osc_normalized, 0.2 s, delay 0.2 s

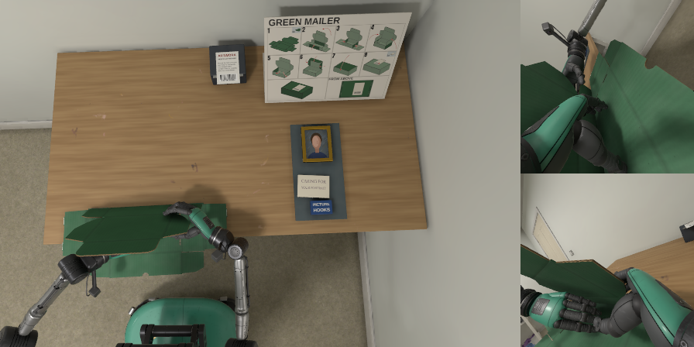R 561 -83 878, -10 95 -28, 94 19 28, 52, tips 15 13 124, 21 82 125, 4 79 125, -12 81 121, -28 82 109. L 535 41 816, 52 1 -85, -9 100 -5, 96, tips 15 13 122, 22 -102 125, 4 -107 125, -13 -107 122, -28 -104 102. Base. Camera 526 -356 1928, 18 0 -98, 0 -100 0

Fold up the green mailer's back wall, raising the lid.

[-0.018, 0.000, -0.009, -0.025, -0.025, -0.012, -0.05, 0.000, 0.000, 0.000, 0.000, 0.000, 0.000, -0.005, 0.007, 0.001, 0.000, 0.000, 0.000, 0.000, 0.000, 0.000, 0.000, 0.000, 0.000, 0.000, 0.000, 0.000, -0.82, -0.006, 0.012, -0.007, -0.008, 0.001, -0.002, 0.000, 0.000, 0.000, 0.000, 0.000, 0.000, 0.000, 0.000, 0.000, 0.000, 0.000, 0.000]
